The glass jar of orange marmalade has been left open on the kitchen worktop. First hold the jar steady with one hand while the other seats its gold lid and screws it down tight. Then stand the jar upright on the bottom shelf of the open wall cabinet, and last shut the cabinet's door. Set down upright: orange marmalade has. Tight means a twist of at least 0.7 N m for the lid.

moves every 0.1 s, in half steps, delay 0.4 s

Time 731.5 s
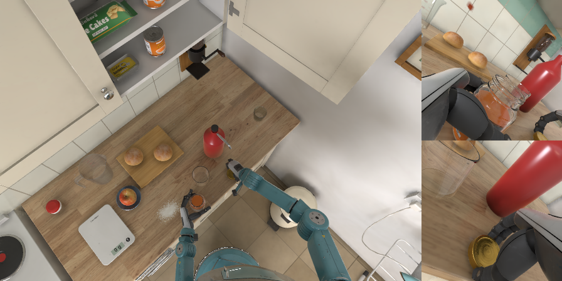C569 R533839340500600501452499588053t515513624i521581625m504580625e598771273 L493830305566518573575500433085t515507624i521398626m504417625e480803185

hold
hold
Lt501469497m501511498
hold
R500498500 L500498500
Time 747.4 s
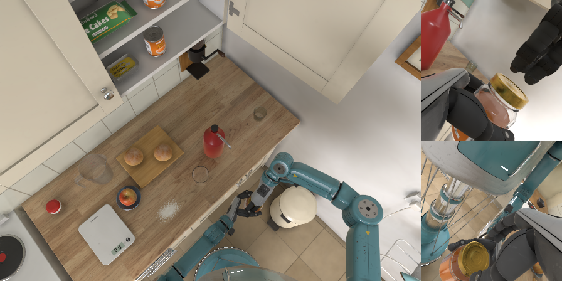C569 R550781297497600500437499422068t515505624i522589626m505588626e621725278 L554804298598517513513500401063t516493625i520409628m504421625e461787216

R541484481485528524500t500499500m500501500 L462456530500484500500
R541482483483528523500 L447440542499478502500
R542482486484528521500t500499500i500501500m500501500 L441430548501476503500
R540482490485528519500t500499500 L439426551502474501500
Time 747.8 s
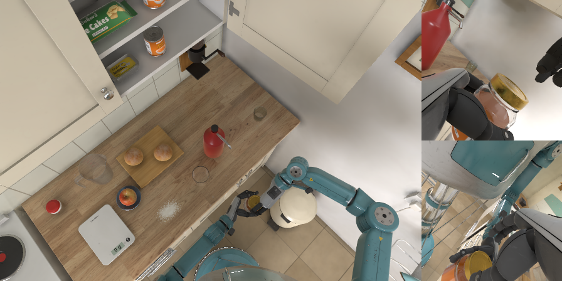C569 R557778293484598494427484433069t515505624i521589626m504589626e635728272 L554803298598517513513500401063t515493625i521409628m504421625e461787216

R539482491485528519500t500498500m500501500 L439424551500474500500
R538480493483528520500 L439424551500474500500
R538480496483530520500i500501500m500501500 L438424553500474500500
R539480499484530518500 L438426553500474500500e517502530
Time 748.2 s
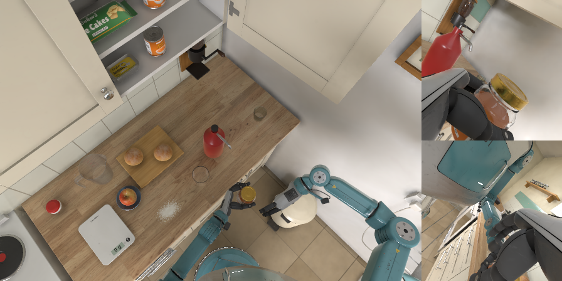C569 R565774289466594489419465452071t515504624i521590626m504590626e650731261 L544792307595518526527500404063t515493625i521409628m504421625e462788212

R538480500485530516500t500499500m500501500 L439424551502474501500e495496544
R534480503485530516500 L439424551502474501500e484490556
R534478503484530518500i500501500m500501500 L438424553501472498500e494490558
R536478506484530518500m500501500 L440424554500472500500e495486563
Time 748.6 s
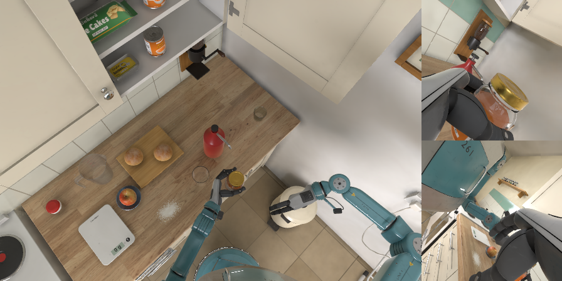C569 R572770288451586487417449475073t515503624i521591626m504591626e660732249 L530776318588518544544500410063t515493625i521409628m504421625e468789213

R535478508485530516500t500499500i500502500m500502500 L441424552502474501500e493482567
R534478510485532516500m500501500 L441424552502474501500e499480568
R533476511485532516500t500498500m500501500 L438426553500474500500
R534476514487530518500 L441424552500474500500e504470571
